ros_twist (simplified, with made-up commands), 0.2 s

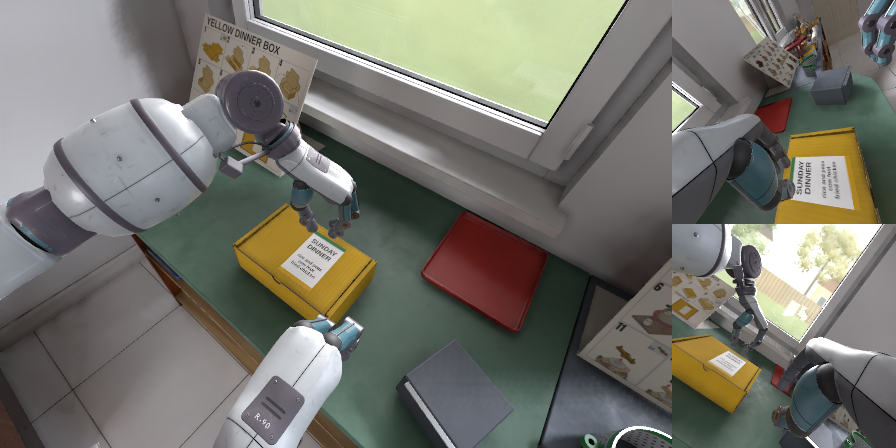R 666 8 941, 45 -10 -89, 87 -16 46, 29, tips 21 34 153, 30 83 155, 6 83 154. L 903 118 892, 0 0 -100, -30 95 0, 19, tips 22 -38 153, 29 -79 154, 6 -77 154. Base. Camera 553 -39 1347, 61 23 -76, 41 -91 6

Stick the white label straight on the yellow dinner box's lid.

right_twist: {linear: {x: 0.000, y: 0.000, z: 0.000}, angular: {x: 0.00, y: 0.00, z: 0.00}}
right_gripper: {position: 0.048}
right_thumb: {thumb_x: 0.000, thumb_y: -0.033, thumb_z: 0.000}
right_index: {index_x: 0.000, index_y: 0.035, index_z: 0.000}
right_middle: {middle_x: 0.000, middle_y: 0.035, middle_z: 0.000}
left_twist: {linear: {x: -0.005, y: 0.181, z: 0.126}, angular: {x: 0.01, y: -0.01, z: 0.31}}
left_gripper: {position: 0.037}
left_thumb: {thumb_x: -0.001, thumb_y: 0.029, thumb_z: 0.000}
left_index: {index_x: -0.003, index_y: -0.027, index_z: 0.000}
left_middle: {middle_x: 0.000, middle_y: -0.034, middle_z: 0.000}
cmd_vel: {linear: {x: 0.000, y: 0.000}, angular: {z: 0.00}}
